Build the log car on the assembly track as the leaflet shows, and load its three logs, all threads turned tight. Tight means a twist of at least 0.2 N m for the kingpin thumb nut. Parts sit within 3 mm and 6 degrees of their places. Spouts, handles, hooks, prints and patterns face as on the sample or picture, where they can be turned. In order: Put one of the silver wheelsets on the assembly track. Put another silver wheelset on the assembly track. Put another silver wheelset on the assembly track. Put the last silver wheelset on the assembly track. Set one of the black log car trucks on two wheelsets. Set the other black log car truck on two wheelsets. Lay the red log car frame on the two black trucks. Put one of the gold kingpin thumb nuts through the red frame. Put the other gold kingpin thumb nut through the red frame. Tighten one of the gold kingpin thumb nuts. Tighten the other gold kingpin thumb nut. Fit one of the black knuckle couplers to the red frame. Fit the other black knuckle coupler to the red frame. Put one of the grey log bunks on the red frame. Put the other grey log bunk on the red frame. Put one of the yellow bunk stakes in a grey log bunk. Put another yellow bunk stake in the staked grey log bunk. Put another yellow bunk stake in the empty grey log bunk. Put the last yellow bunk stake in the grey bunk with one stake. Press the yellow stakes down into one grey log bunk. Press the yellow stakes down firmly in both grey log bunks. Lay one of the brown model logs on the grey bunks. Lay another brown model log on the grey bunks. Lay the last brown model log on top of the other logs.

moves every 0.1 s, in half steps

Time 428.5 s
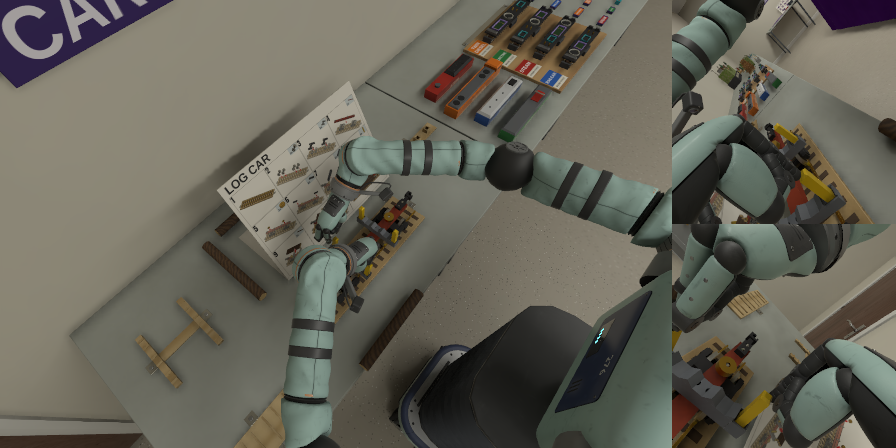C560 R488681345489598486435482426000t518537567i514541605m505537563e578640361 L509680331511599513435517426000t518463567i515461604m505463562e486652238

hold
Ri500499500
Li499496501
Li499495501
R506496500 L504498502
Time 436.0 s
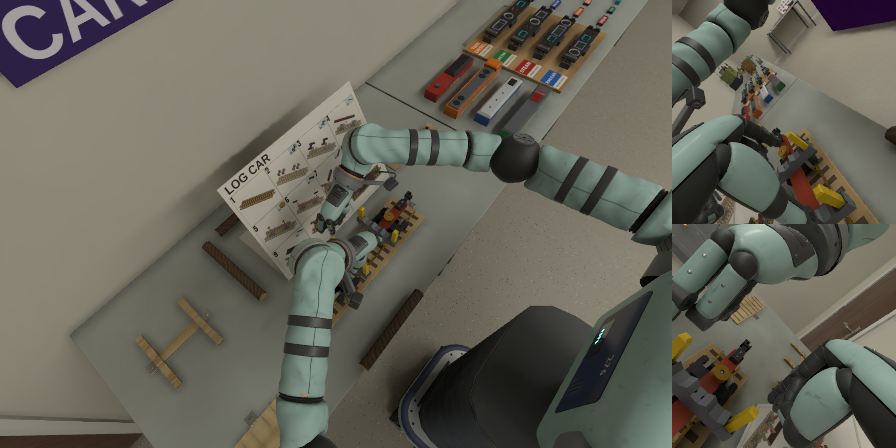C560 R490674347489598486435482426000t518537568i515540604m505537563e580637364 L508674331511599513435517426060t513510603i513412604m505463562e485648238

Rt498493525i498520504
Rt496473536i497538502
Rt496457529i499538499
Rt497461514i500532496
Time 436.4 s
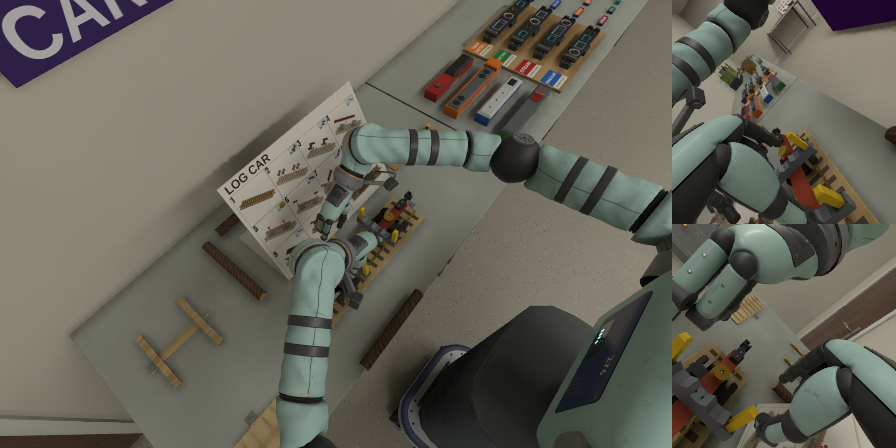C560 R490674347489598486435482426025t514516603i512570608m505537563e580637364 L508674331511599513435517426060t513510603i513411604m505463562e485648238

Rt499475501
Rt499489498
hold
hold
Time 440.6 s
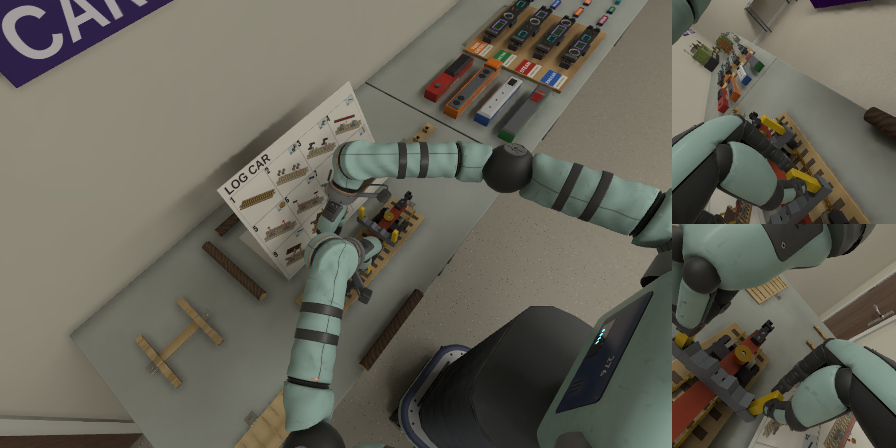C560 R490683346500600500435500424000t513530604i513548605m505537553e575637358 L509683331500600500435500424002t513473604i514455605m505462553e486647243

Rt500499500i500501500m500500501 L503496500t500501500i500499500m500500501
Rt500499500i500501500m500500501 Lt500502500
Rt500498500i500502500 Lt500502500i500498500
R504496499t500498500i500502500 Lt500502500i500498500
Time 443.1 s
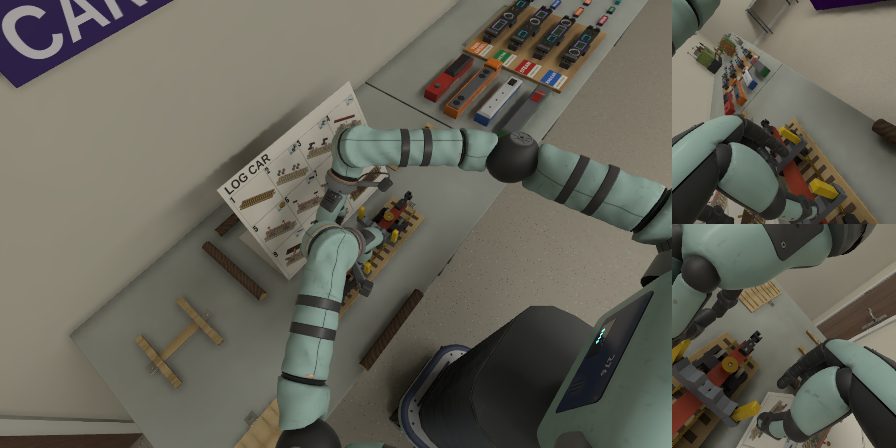C560 R490673346500600500435500424018t512518604i512561605m506536562e575631359 L509673331500600500435500424045t512496606i515425606m504453591e485641244

Lt500518498i505485499m501452523
Li505491498m502470506
Li503496499m502484500
hold
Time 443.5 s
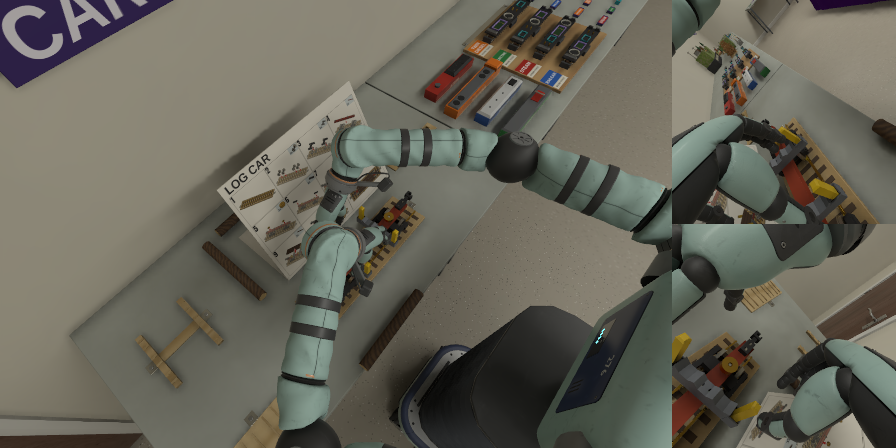C560 R490673346500600500435500424018t512518604i512561605m506536562e575631359 L509673331500600500435500424081t512510603i520411604m505412605e485641244

hold
Lm500499500
Lt500498501i500501500
R504486499 L509496489499492501500t500490501i500506501m500506500
R504472499 L518492475496478501500t500488501i500511501m500512500
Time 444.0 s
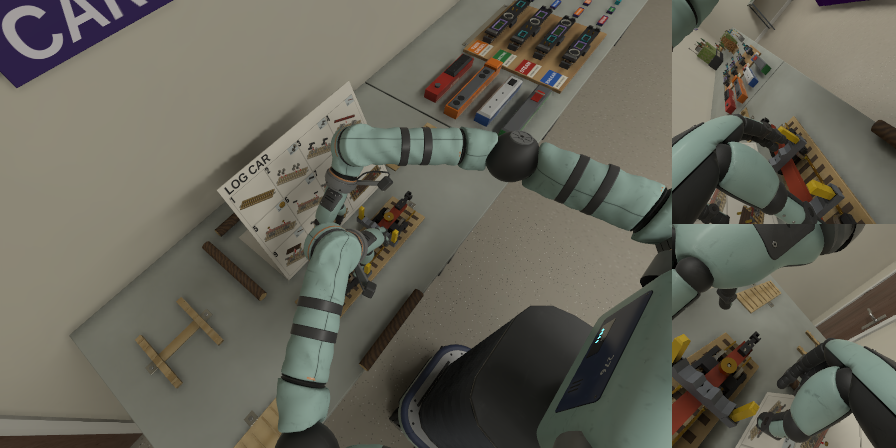C560 R489672346500600500435500424018t512518604i512561605m506536562e575630359 L510673329499600499439499421079t512506604i520415605m506414605e485641243

R515470505500504500500t500495500i500505500 L527490462496464501500t500489501i500514501m500512500
R532482514499512501500 L533492453496454504500t500491500i500512500m500512500
R555492528497520503500 L530498456493450504500i500511500m500512500
R580496543496526504500 L524502467492450500500t500497498i500510500m500512500
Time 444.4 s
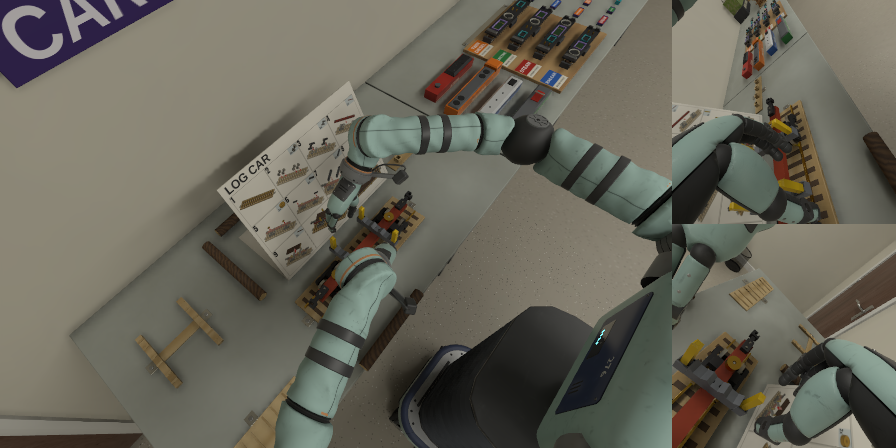C560 R498668351498600499427498432025t512514604i512566606m506536562e584629368 L516672320498600495469494405052t512494605i520430605m506429605e482635234

R595498551496530504500e612498582 L520504474490448498500t500494499i500505500m500505500
R599500553496532504500 L515508472490446498500t500496500i500504500m500504500
R599500553494534505500t501500500 L516512470490444498500t500495500
R599498553494534505500 L514514468490444498500t500495500
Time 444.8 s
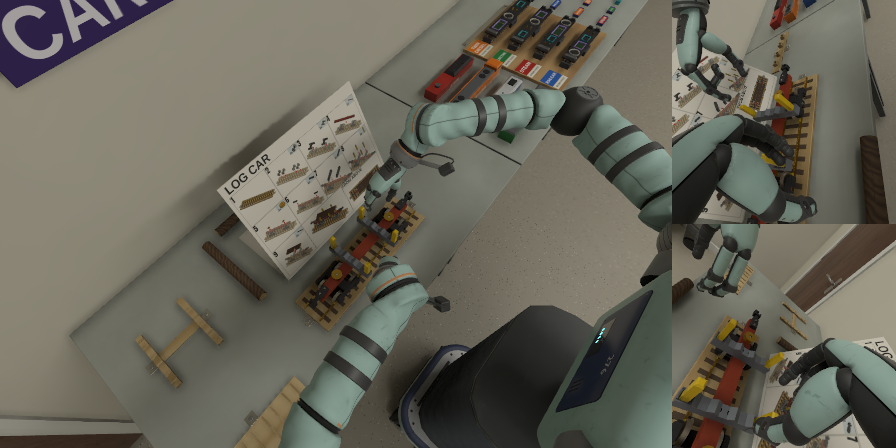C560 R519669362493600497412493452025t512513604i512566606m506536562e610628384 L519675314503599488510488401042t512489604i520435606m506435605e481631232

R601498551496534504500 L511516471490444498500i500503500m500502500
R599498553497534506500 L511518474490444498500t500498500i500500499m500501500
R598498554497534506500 L511522476490446498500t500499500i500499500
R599498553498534504500 L508524479492452500500m500499500
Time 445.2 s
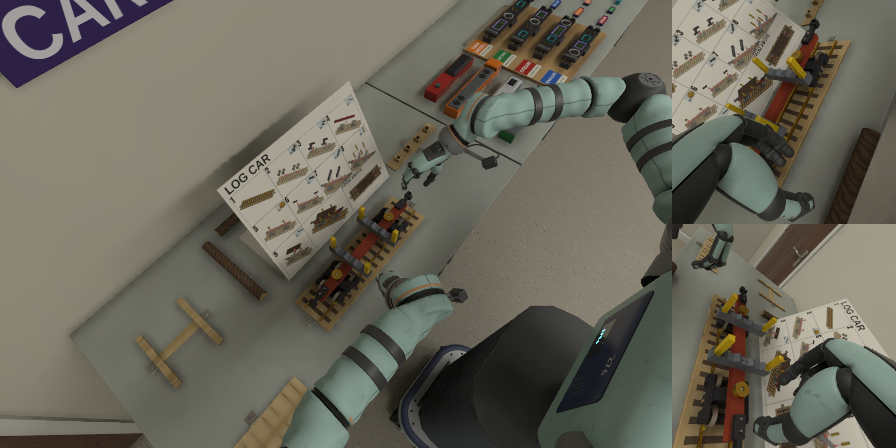C560 R541669374488599497403487477025t513513604i512566606m506536562e637625389 L522680308510598484549481415038t513486604i520436605m506436605e482627236

R597500550498534504500 L507538480493456498500
R590498548498532504500 L507556478494456497500
R573498539498526504500 L504556480496462496500
R553498525500518503500 L502542487496470496500
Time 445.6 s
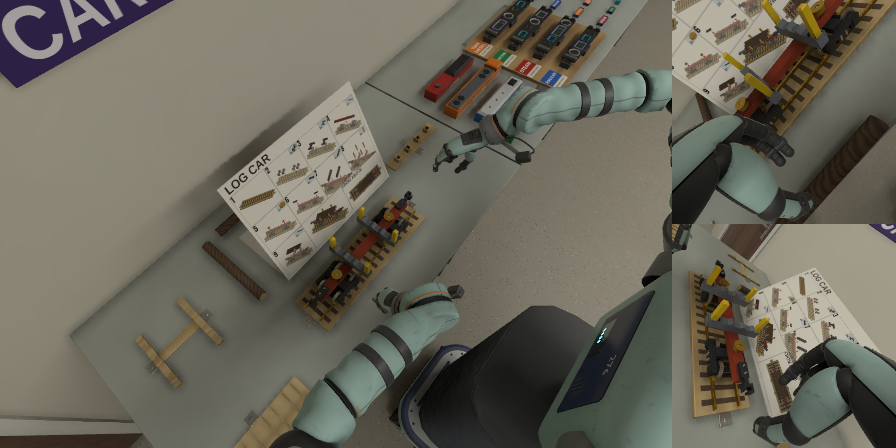C560 R559669384483599500401483499025t513513604i512566606m506536562e659619384 L523691304518597484571476434039t513486604i520435605m506435605e482630240

R528498513500510500500 L499524493499482499500
R510498505 L499508496
R501498499500500500500 L500500497
hold
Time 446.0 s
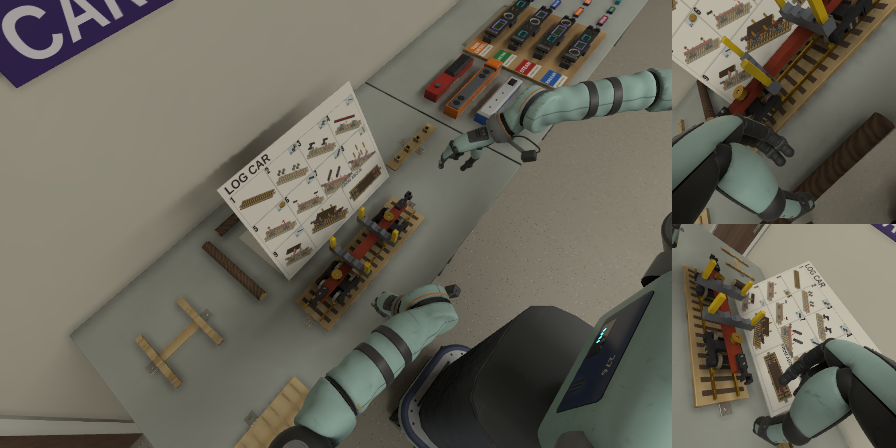C560 R561669386483599500401483502025t513513604i512566606m506536562e663618383 L523694304519597485575476438039t513486604i520435605m506435605e483632241

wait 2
R500496497
R497496497 L499496496
hold
R499496496
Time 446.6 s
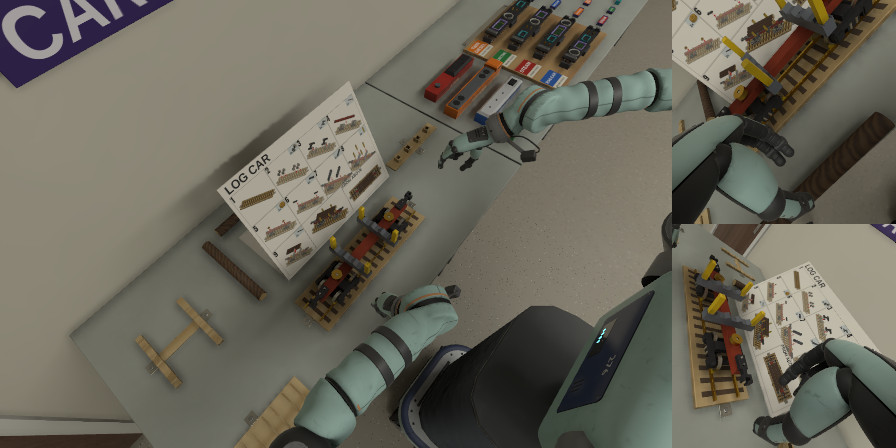C560 R560669386483599500401483502025t513513604i512566606m506536562e663618383 L523694304519597485574476438039t513486604i520435605m506435605e483632241

hold
hold
L502516496
L502538493
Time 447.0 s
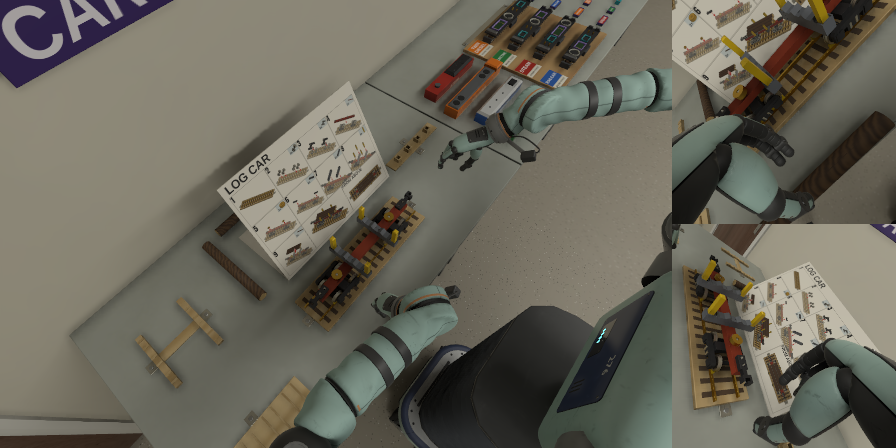C560 R560669385483599500401483502025t513513604i512566606m506536562e663618383 L523694304519597485574476438039t513486604i520435605m506435605e483633241

L502554493500500500500
L500560494t500497500i500503500m500503500
L499550496t500496500
L502536496500500500500t500498500
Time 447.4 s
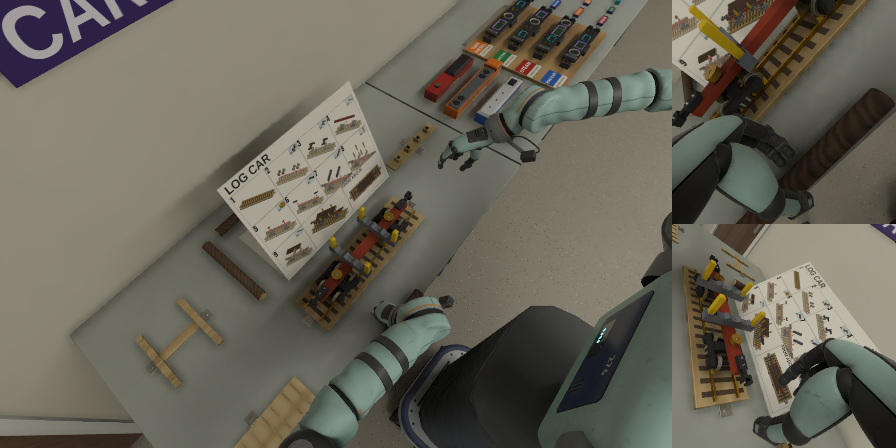C560 R560669385483599500401483502025t513513604i512566606m506536562e663618383 L523707303519597484574475438035t513484604i520437605m506437605e484642240

L503518497t500495499i500503499m500503499
Lt500500501i500501500m500500499
Lt500501500m500499500
Lt500499500i500502500m500502500
Lt500494500i500505500m500506501
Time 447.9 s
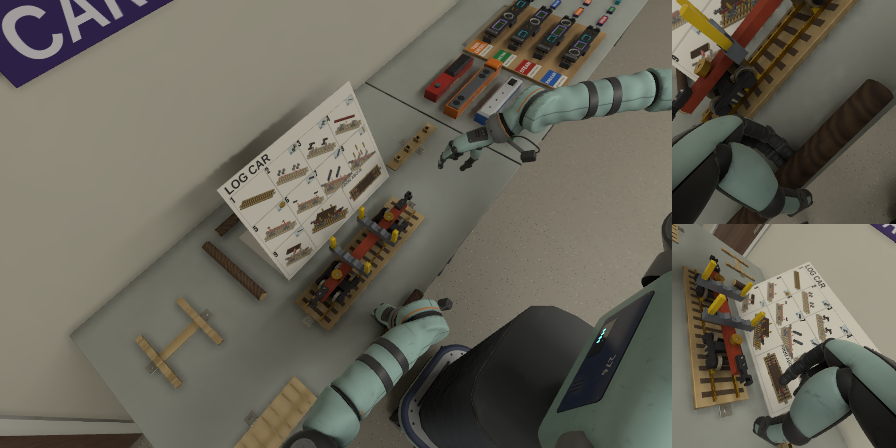C560 R560669385483599500401483502025t513513604i512566606m506536562e663618383 L523710303519597484574475438032t513483605i520439605m506438605e484644240

Lt500495500i500505500m500505500
Lt500495500i500505500m500505500
Lt500501500i500503500m500501500
Lt501493498m500503499
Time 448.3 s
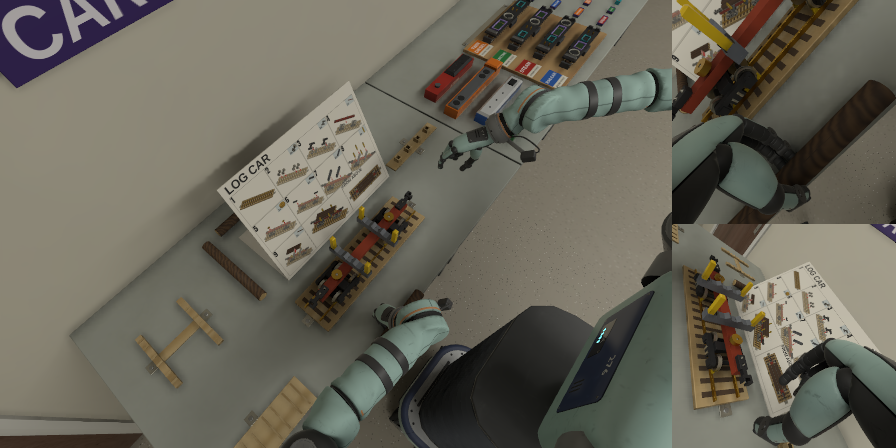C560 R560669385483599500401483502025t513513604i512566606m506536562e663618383 L523710303519597484574475438024t513480605i520444606m506443606e484644240

Lt501486496i499505498m500506497
Lt502481494i499507497m499508496
Li499508497m499508497
Lt501483495
